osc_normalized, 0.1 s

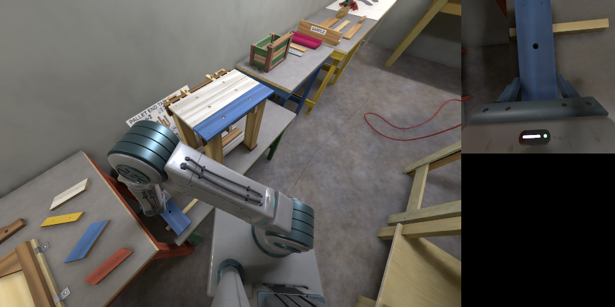R 178 513 46, 27 35 -90, 79 -61 0, 76. Base. Camera -7 155 818, 53 3 -85, 5 -100 0

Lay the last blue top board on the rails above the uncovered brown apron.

[0.001, 0.001, 0.076, 0.000, 0.000, 0.000, -0.21, 0.000, 0.000, 0.000]
